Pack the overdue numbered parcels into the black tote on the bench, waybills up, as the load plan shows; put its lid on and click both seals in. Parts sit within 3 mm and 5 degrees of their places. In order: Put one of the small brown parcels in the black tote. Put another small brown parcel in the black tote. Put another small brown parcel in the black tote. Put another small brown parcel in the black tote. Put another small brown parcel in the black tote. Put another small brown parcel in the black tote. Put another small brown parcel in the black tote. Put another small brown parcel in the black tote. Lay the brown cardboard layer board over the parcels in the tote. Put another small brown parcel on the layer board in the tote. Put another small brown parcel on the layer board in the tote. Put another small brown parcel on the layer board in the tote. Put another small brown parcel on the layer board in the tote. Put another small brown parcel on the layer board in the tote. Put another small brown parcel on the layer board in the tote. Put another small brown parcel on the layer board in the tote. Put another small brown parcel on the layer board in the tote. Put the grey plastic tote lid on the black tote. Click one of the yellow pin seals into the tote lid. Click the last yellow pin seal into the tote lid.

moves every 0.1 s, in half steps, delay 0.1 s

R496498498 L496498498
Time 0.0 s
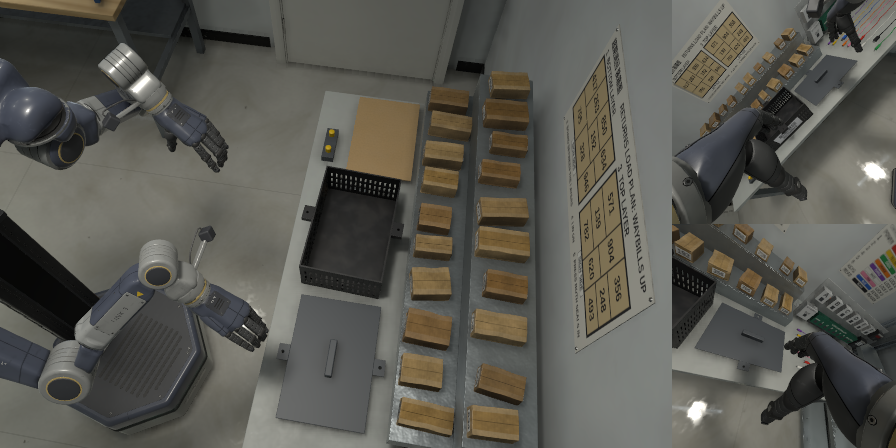C562 R450763333499600500591500458096t515488623i521606624m504606625r487607622l472604602e373754305 L422738418500600500409500542096t515512623i521394624m504394625r487393622l472396602e381748474

hold
Li501500500r500511501l500502501
Li502500500m501500500r500542494l502524507
Li502500500m502500500r502563467l506554496
Lr503551448l507561468
Lr502523457l505538455
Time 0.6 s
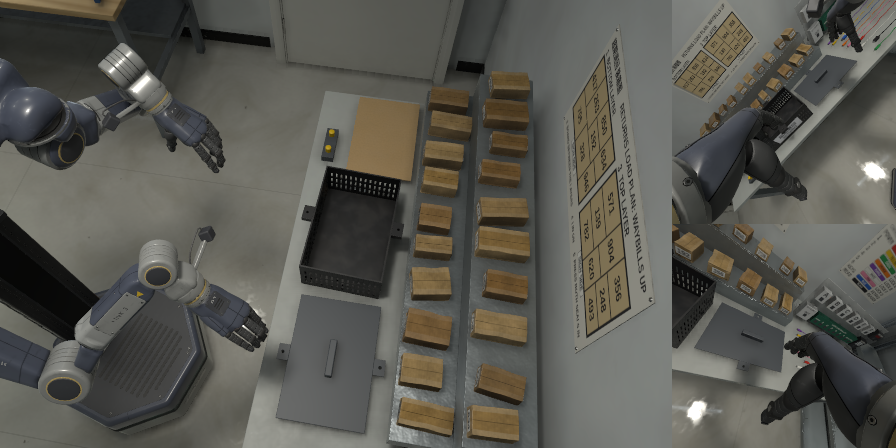C562 R450763333499600500591500458096t515488623i521606624m504606625r487607622l472604602e373754305 L422738418500600500409500542096t515512623i523395624m505394625r488438613l474424609e381748474

Ll501511465
Ll500500486
Lr500500498l500498495
Lr500500498l500499497
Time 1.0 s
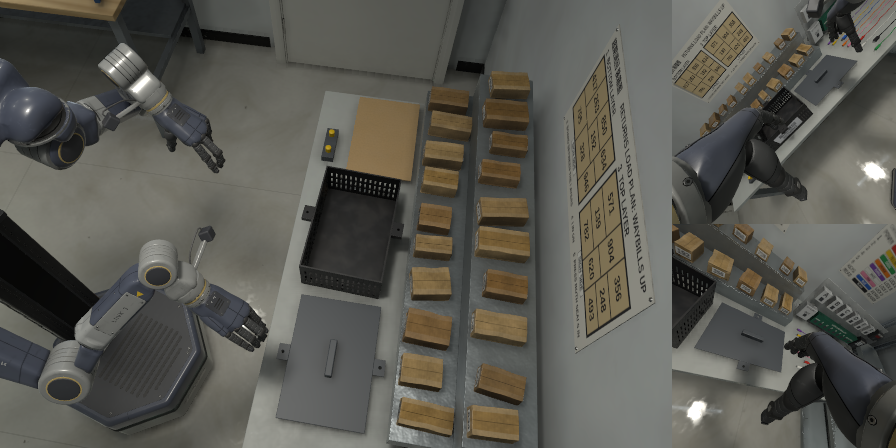C562 R450763333499600500591500458096t515488623i521606624m504606625r487607622l472604602e373754305 L422738418500600500409500542096t515512623i523394624m506394625r490461570l478462563e381748474

Ri501500500r500489501l500498501 Lr500500498
Ri502500500m501500500r500458494l502476507 Lr500500498l501500499
Ri502500500m502500500r502437467l506446496 Ll501500499
Rm502500500r503450448l507439468
Rr502477457l505462455 Lr500499499
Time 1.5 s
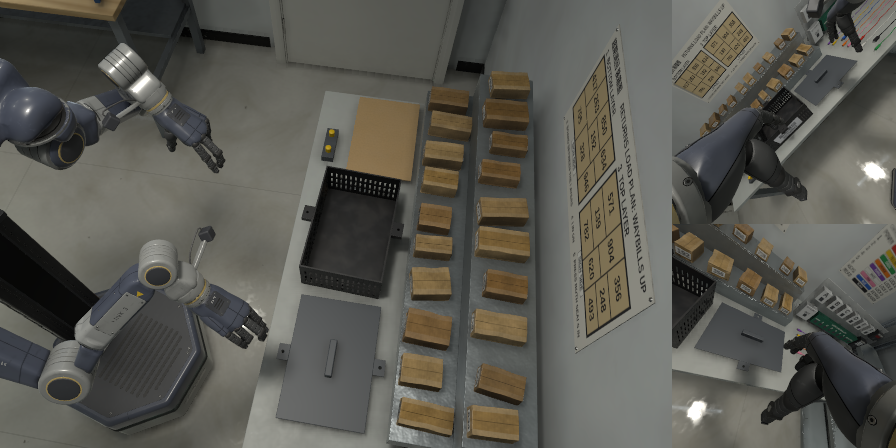C562 R450763333499600500591500458096t515488623i523605624m505606625r488562613l474576609e373754305 L422738418500600500409500542096t515512623i523394624m506394625r490461568l479461560e381748474

Rl501489465
Rl500500486 Lr500499499
Rr500500498l500502495
Rr500500498l500501497
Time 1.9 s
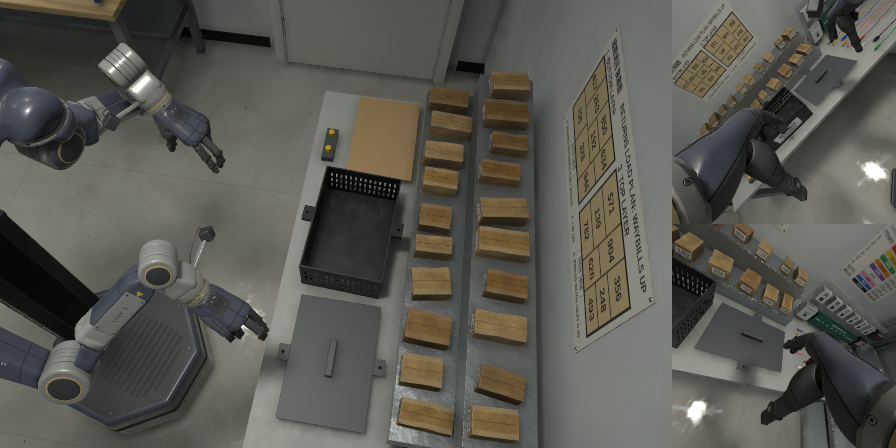C562 R450763333499600500591500458096t515488623i523606624m506606625r490539570l478538563e373754305 L422738418500600500409500542096t515512623i523394624m506394625r490460567l479461560e381748474

R498500495500498500500r500500498
R497502488502496501500r500500498l501500499
R495504478503494503500l501500499e495498476
R494504469505492504500e494496464
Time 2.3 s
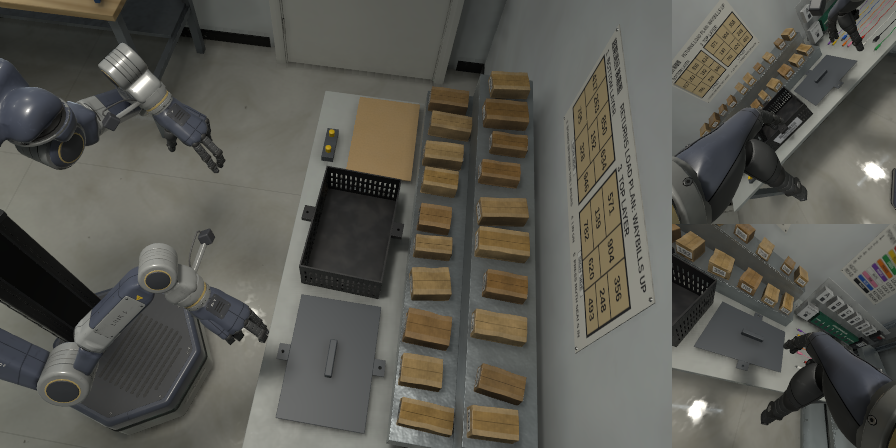C562 R450763331499600501591501459096t515488623i523606624m506606625r490539568l479539560e373755304 L422738419500600500409500542096t515512623i523394624m506394625r490460566l479461560e381748474

R494504460505490504500r500501499e490496458
R491506457506486505500e485498454
R487508450506484505500r500501499e480498447
R481510443509482504500e474500440
